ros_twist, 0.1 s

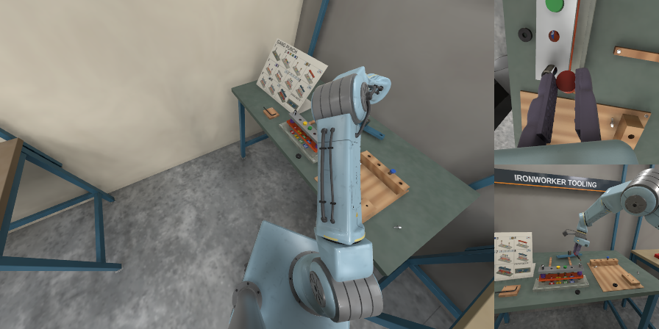R 672 61 184, 11 31 -94, 94 -34 -1, 18. Camera 5 210 700, 51 20 -84, 36 -93 0

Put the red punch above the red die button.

twist: {linear: {x: 0.077, y: 0.134, z: 0.047}, angular: {x: 0.67, y: -0.23, z: 0.11}}
gripper: {position: 0.000}
